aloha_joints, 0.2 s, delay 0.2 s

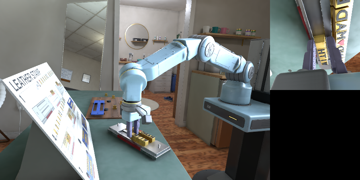R joints -23 70 -8 47 -14 75 56, 717 237 38, -1 -1 -100, -87 -50 1, 21. Torso joints 526. Base. Camera 843 770 312, -24 -95 -21, -97 24 4
[-0.395, 1.216, -0.131, 0.827, -0.237, 1.311, 0.973, 0.29, 0.526, 0.000, 0.000, 0.000]

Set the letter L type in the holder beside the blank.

[-0.396, 1.175, -0.140, 0.817, -0.257, 1.376, 0.949, 0.28, 0.526, 0.000, 0.000, 0.000]
